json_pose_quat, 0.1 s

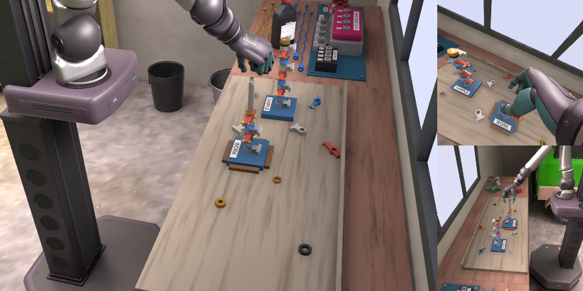R 480 138 276, -3 35 -94, 100 7 0, 28, tips 15 16 125, 15 73 126, 6 44 74, -9 40 66, -21 39 60. Base. Camera 661 -987 864, -20 78 -59, 97 24 0
{"arm": {"position": [0.480, 0.138, 0.276], "rotation": [0.130, -0.669, -0.722, -0.120], "gripper": 0.028, "thumb": [0.015, 0.016, 0.125], "index": [0.015, 0.073, 0.126], "middle": [0.006, 0.044, 0.074], "ring": [-0.009, 0.040, 0.066], "little": [-0.021, 0.039, 0.060]}, "base": [0.000, 0.000, 0.000]}

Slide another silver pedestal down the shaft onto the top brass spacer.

{"arm": {"position": [0.483, 0.171, 0.264], "rotation": [0.124, -0.708, -0.682, -0.132], "gripper": 0.024, "thumb": [0.015, 0.016, 0.124], "index": [0.015, 0.069, 0.125], "little": [-0.021, 0.039, 0.059]}}
